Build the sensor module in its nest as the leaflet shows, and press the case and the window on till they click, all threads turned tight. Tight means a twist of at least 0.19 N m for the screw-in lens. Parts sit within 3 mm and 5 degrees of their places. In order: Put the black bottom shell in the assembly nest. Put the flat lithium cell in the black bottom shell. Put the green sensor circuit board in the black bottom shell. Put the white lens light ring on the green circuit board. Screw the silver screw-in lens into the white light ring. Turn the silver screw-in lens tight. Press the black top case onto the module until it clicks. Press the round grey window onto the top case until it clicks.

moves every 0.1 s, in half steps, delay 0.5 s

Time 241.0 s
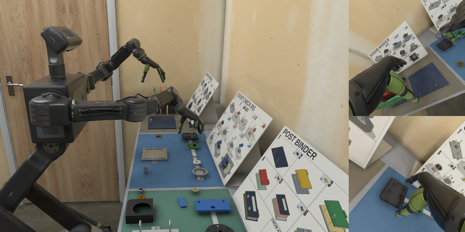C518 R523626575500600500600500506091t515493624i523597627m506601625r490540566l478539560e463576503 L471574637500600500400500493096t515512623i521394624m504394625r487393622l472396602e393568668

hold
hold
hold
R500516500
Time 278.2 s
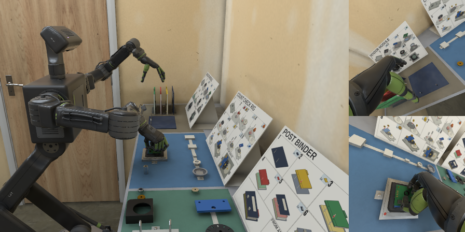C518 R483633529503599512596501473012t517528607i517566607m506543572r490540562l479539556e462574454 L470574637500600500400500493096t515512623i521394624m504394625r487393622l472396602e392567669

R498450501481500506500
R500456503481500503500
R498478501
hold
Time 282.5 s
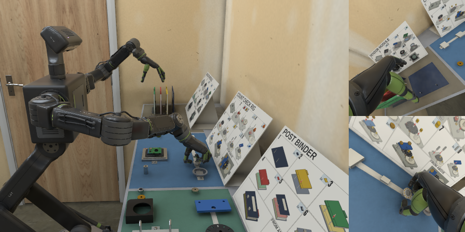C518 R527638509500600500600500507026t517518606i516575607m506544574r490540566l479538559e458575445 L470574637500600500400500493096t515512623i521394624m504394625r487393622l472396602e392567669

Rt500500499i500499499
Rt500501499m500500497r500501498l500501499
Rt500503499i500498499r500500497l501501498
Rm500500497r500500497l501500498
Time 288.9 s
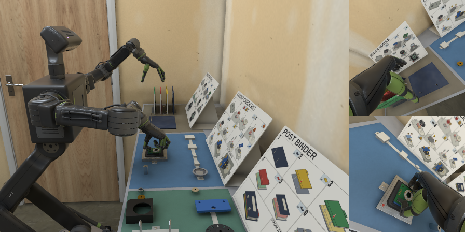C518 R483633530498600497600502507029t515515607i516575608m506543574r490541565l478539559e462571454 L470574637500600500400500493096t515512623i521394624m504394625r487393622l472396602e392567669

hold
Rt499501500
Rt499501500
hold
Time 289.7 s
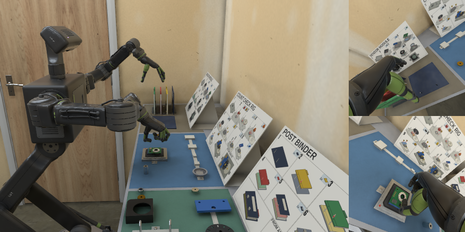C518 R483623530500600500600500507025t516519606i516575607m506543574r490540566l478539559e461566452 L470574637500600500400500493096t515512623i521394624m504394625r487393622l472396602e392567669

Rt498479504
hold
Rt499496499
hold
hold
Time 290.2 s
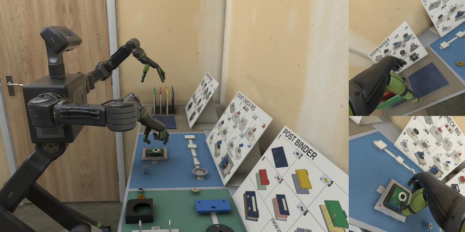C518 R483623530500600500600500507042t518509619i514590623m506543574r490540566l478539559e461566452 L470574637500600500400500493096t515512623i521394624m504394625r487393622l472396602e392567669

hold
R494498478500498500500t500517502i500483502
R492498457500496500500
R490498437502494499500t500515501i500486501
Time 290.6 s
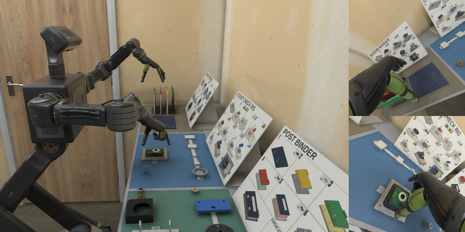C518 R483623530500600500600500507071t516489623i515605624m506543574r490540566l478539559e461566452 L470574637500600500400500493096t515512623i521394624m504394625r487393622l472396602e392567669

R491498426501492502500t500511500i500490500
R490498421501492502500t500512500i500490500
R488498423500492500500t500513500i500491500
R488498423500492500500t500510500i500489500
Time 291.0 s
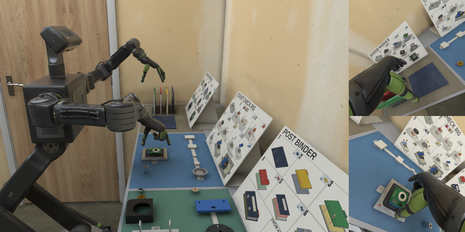C518 R482623529500600499600500508065t515492624i515601625m506543574r490540566l478539559e460566450 L470574637500600500400500493096t515512623i521394624m504394625r487393622l472396602e392567669

R488498423500492500500t500507500i500494500
R487498421500492500500t500502500i500495500
R487498421500492500500t500500499i500496499
R488498423500492500500t500501500i500498500
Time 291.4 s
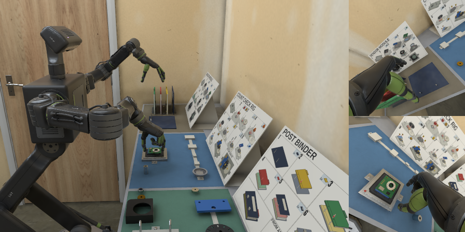C518 R481623514500600500599500513036t515511625i515582626m506543574r490540566l478539559e451567434 L470574637500600500400500493096t515512623i521394624m504394625r487393622l472396602e392567669

R488498423500492500500t500501500
R488496423500492500500
R490496424500492500500
R491498423500492500500
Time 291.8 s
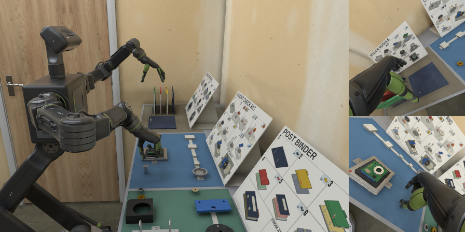C518 R479623497500600500598500519022t515521625i515573626m506543574r490540566l478539559e435568418 L470574637500600500400500493096t515512623i521394624m504394625r487393622l472396602e392568669

R488500423500492500500
R488504425500494500500
R491510431500494500500
R495524454
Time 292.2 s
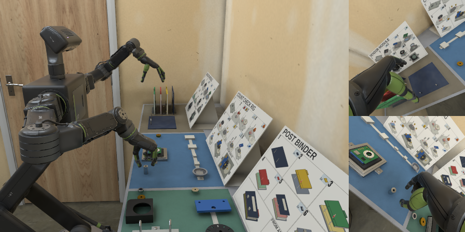C518 R476623481500600500597500525021t515522625i515571626m506543574r490540566l478539559e416570407 L470574637500600500400500493096t515512623i521394624m504394625r487393622l472396602e392568669

R497534479498498501500
R499524493
R500508500
hold
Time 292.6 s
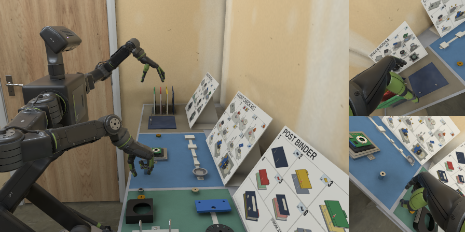C518 R474623464501600500595499530021t515522625i515571626m506543574r490540566l478539559e397572402 L470574637500600500400500493096t515512623i521394624m504394625r487393622l472396602e392568669

R498498501
hold
hold
hold
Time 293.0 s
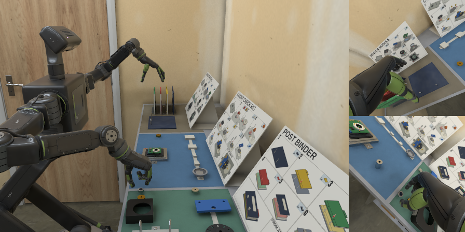C518 R474629458500600500595500532021t515522625i515571626m506543574r490540566l478539559e392573401 L470574637500600500400500493096t515512623i521394624m504394625r487393622l472396602e392568669

R503498500
hold
hold
hold
R498510504
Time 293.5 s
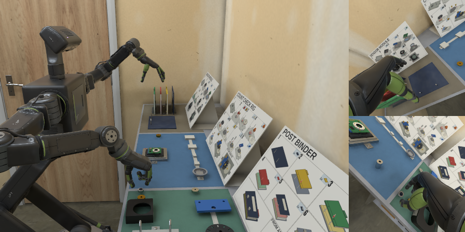C518 R474629458500600500595500532021t515522625i515571626m506543574r490540566l478539559e392573401 L470574637500600500400500493096t515512623i521394624m504394625r487393622l472396602e392567669

R497522505
R497526505
R498524501
R500512500
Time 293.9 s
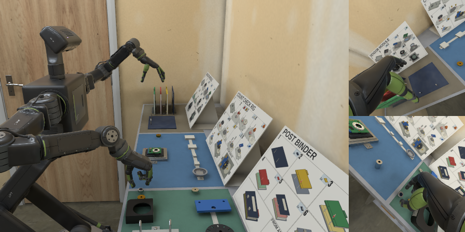C518 R474629458500600500595500532021t515522625i515571626m506543574r490540566l478539559e392573401 L470574637500600500400500493096t515512623i521394624m504394625r487393622l472396602e392567669

hold
hold
Rt500505500i500493500
hold
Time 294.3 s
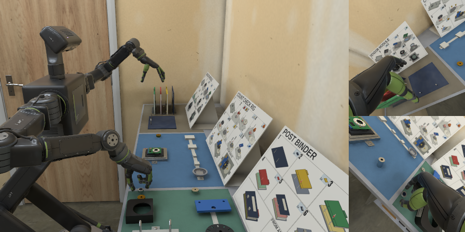C518 R474633459500600500595500532021t515522625i515571626m506543574r490540566l478539559e393573401 L470574637500600500400500493096t515512623i521394624m504394625r487393622l472396602e392567669

Rt500505500i500492500
Rt500505500i501492500
Rt500505500i501492500
Rt500502500
Rt500504499i501493498
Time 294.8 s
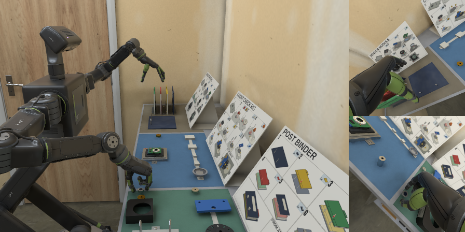C518 R474634459500600500595500532016t515524625i515568626m506543574r490540566l478539559e394573402 L470574637500600500400500493096t515512623i521394624m504394625r487393622l472396602e392567669

Rt500509497i501490496m500500498r500500498l501500498
Rt501514496i502488495m500500497r500500497
Rm500500497l501500497
Rm500500497r500500497
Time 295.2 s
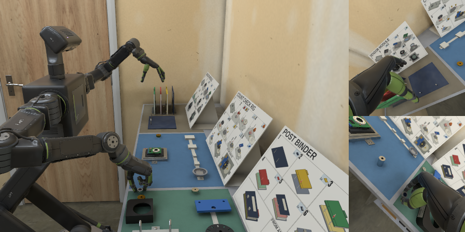C518 R474634459500600500595500532009t515528625i516561627m506543574r490540566l478539559e394573402 L470574637500600500400500493096t515512623i521394624m504394625r487393622l472396602e392567669

Rt501512497m500500497r500500497l500500498
Rm500500497l500500498
Rt502512497m500500497r500500497l500500498
hold
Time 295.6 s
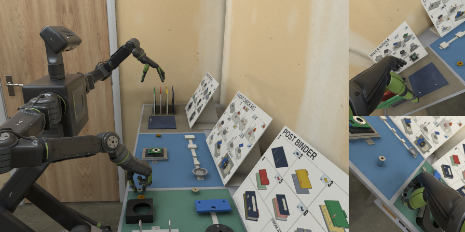C518 R474634459500600500595500532008t515529624i516559626m506544572r491540564l479539557e394573402 L470574637500600500400500493096t515512623i521394624m504394625r487393622l472396602e392568669

Rm500500497r499501497l500501498
R500488500
R500472500m500500497l500501498
R500452503
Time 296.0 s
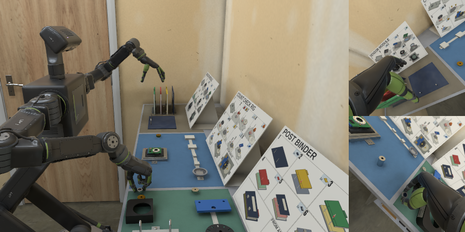C518 R474634459500600500595500532008t515529624i516559626m506544568r491540561l479539555e394573402 L470574637500600500400500493096t515512623i521394624m504394625r487393622l472396602e392567669

R502438511500496500500m500501498r500501499l500501499
R505448543500490500500
R510470576501484502500
R513486597501480502500r500502499e588486516 Le499500498
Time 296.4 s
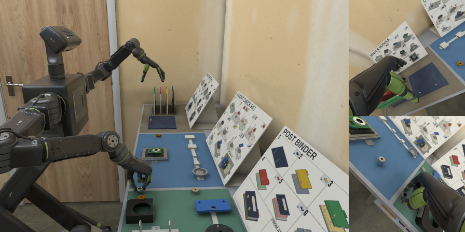C518 R474633459500600500595500532008t515528624i516559626m507544565r490541558l479540552e394573402 L470574637500600500400500493096t515512623i521394624m504394625r487393622l472396602e392568669

R514496604500478500500e595480524
R514498604500476500500
R513498603500476500500
R513498603502478499500
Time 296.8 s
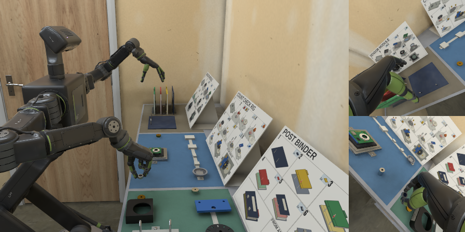C518 R474622465500600500593500537009t515528624i516559626m507545563r490541557l478541551e396572402 L470574637500600500400500493096t515512623i521394624m504394625r487393622l472396602e392567669

R513498603502478499500
R513498603502478499500
R513500603502478499500
R511498601502478499500e577492576
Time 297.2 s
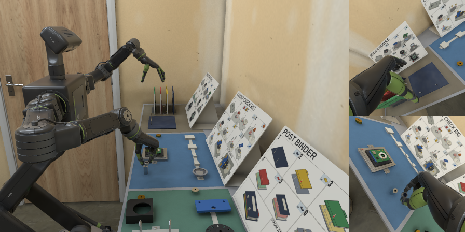C518 R478621488499600499585501552009t515528624i516559626m507545563r490543556l478541551e417569407 L470574637500600500400500493096t515512623i521394624m504394625r487393622l472396602e392568669

R509500593500480500500e566492573
R505512564502486499500e542500551
R502522533502492499500e522514528
R501514510e509512511
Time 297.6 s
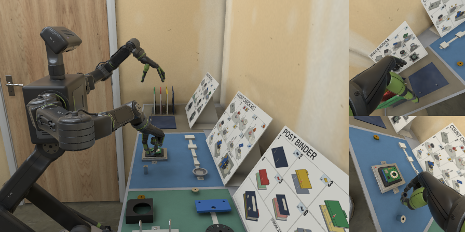C518 R481622510500600500575500566009t515528624i516559626m507545563r490543556l478541551e437567419 L470574637500600500400500493096t515512623i521394624m504394625r487393622l472396602e393568668

R500502500t502513497i501490497e503504503
hold
hold
hold
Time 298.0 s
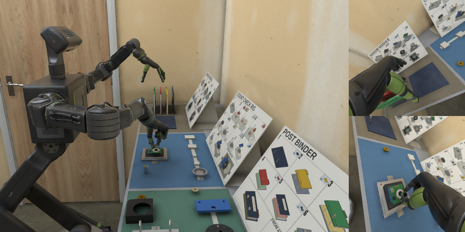C518 R483624528500600499566501575009t515528624i516559626m507545563r490543556l478541551e451565434 L470575637500600500400500493096t515512623i521394624m504394625r487393622l472396602e392568669

hold
R497498497
hold
R497498497
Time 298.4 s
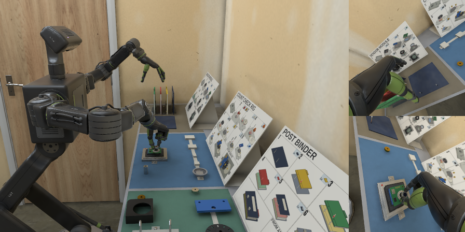C518 R483625529500600500566500575008t516529624i516560626m507545563r490543556l478541551e452567435 L470574637500600500400500493096t515512623i521394624m504394625r487393622l472396602e392568669

hold
hold
R499502498
R498506501
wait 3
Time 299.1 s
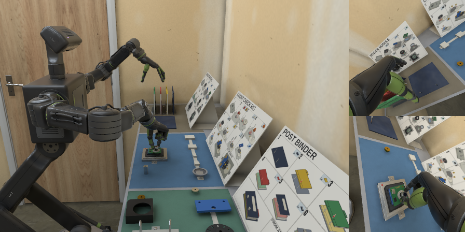C518 R483625529500600500566500575008t516529625i515560626m507545563r490543556l478541551e452567435 L470574637500600500400500493096t515512623i521394624m504394625r487393622l472396602e392568669

R500502497
R500504497500506500500
R500504497500540500500e510516515
R499502496500576500500
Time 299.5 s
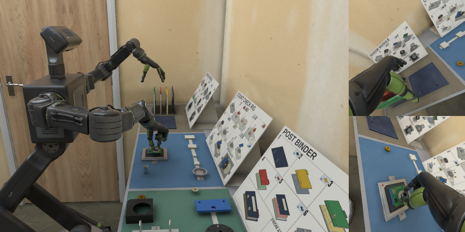C518 R483626529500600500566500575008t516529625i515560626m507545563r490543556l478541551e453568436 L470574637500600500400500493096t515512623i521394624m504394625r487393622l472396602e392568669

R497502497500594500500
R499500498499600498500t501511497i502488496
R499500496499602498500
R499502496499602498500
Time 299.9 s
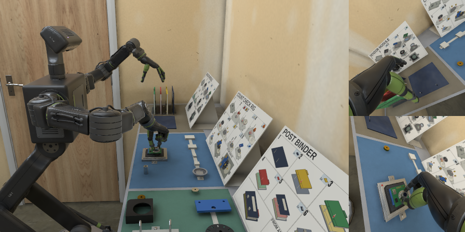C518 R483627529500600500570500572008t516529625i515560626m507545563r490543556l478541551e453568436 L470574637500600500400500493096t515512623i521394624m504394625r487393622l472396602e392568669

R496502495497602500500e530476596
R496500495497602500500e520436602 Le497494503
R496500495497602500500e510420600
R496500495497602500500e499424594
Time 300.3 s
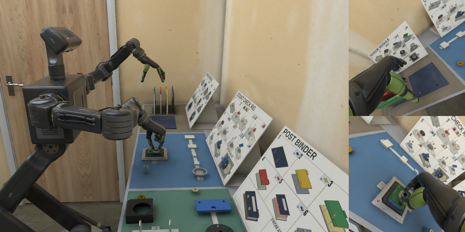C518 R483627529500600500599500510008t515529624i516560626m507545563r490543556l478541551e459571446 L470574637500600500400500493096t515512623i521394624m504394625r487393622l472396602e393568668

R496500495500602500500e493442583
R495498497500602500500e494470566
R496498498500600500500t503512496
R496500498500600500500e500508537
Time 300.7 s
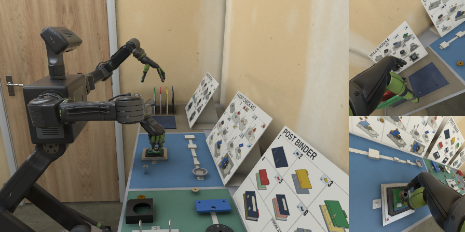C518 R483627528500600500579500439008t515529624i516560626m507545563r490543556l478541551e465565466 L470574637500600500400500493096t515512623i521394624m504394625r487393622l472396602e393568668

R496500498500600500500
R496498498500600500500e504520507
R496500501500600500500
R497500500502600499500
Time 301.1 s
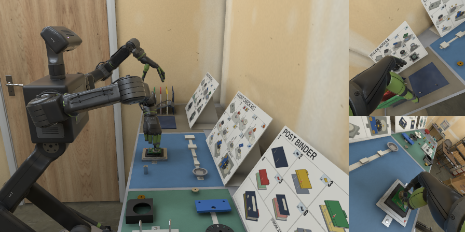C518 R483627528500600500514500401008t515529624i516560626m507545563r490543556l478541551e464553483 L470574637500600500400500493096t515512623i521394624m504394625r487393622l472396602e392568669

R497500500502600499500
R497500500502600499500
R497500500500600500500
R498500501500600500500t501511497
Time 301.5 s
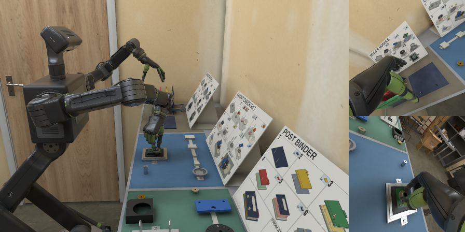C518 R482627528500600500442500418008t516529624i516560626m507545563r490543556l478541551e465556488 L470574637500600500400500493096t515512623i521394624m504394625r487393622l472396602e392568669

R500500500502600499500
R500500500502600499500
R500500500502600499500
R500500500502596499500
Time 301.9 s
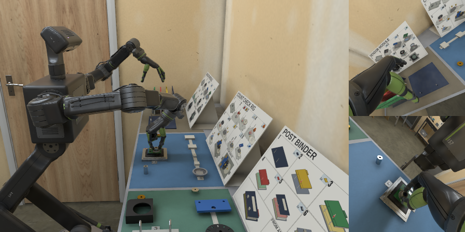C518 R482627529500600500402500480008t517530624i516560626m507545563r490543556l478541551e466560480 L470574637500600500400500493096t515512623i521394624m504394625r487393622l472396602e392568669

R499500498500564500500
Rt500509498i501491497
R500500500502504499500t500503499i500496499
Rt501499500i500501500
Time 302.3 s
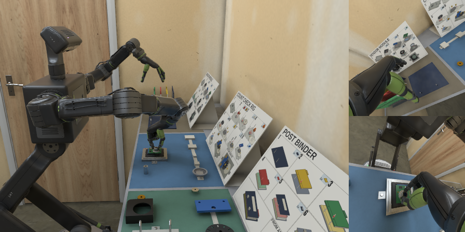C518 R482627529500600500415500553008t517529624i516560626m507545563r490543556l478541551e464560464 L470574637500600500400500493096t515512623i521394624m504394625r487393622l472396602e392568669

Rt501498500i500503500
Rt501496500i500505500
Rt499494500i499510500m500500502r500499502l500499503
R497498497t498497500i499507500m500499507r500498506
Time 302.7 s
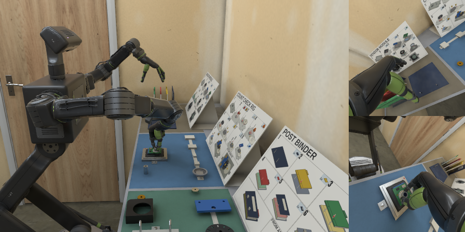C518 R482627529500600500441500580009t516529624i516559626m507545563r490543556l478541551e460557453 L470574637500600500400500493096t515512623i521394624m504394625r487393622l472396602e392568669

Rt498501500m500499505r500499504l501497504
Rm500499504r500497504l501499504
Rm500500502r500498504
R499498498500494500500i500499500m500500502l500501503
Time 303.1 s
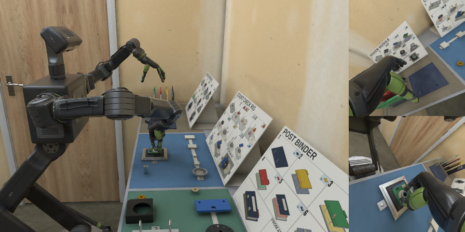C518 R483627529500600500441500581014t517525624i516564626m507545563r490543556l478541551e460557453 L470574637500600500400500493096t515512623i521394624m504394625r487393622l472396602e392568669

R499498498500462500500m500500502l500500502
R497498497500424500500m500500502r500501502e525512568
R496498498500404500500m500500502l500500501
R496498498500398500500m499500502
